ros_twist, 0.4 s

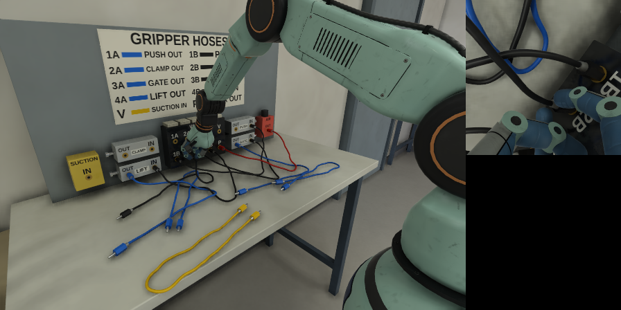R 709 -36 59, 45 1 -89, 89 1 45, 25, tips 0 28 101, 15 12 145, -11 7 145. Base. Camera -42 385 413, 72 -58 -37, -63 -78 -1

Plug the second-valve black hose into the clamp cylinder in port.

twist: {linear: {x: 0.000, y: 0.000, z: 0.000}, angular: {x: 0.00, y: 0.00, z: 0.00}}
gripper: {position: 0.034}
thumb: {thumb_x: 0.000, thumb_y: 0.000, thumb_z: 0.005}
index: {index_x: 0.000, index_y: -0.004, index_z: 0.006}
middle: {middle_x: -0.011, middle_y: 0.003, middle_z: 0.005}
cmd_vel: {linear: {x: 0.000, y: 0.000}, angular: {z: 0.000}}
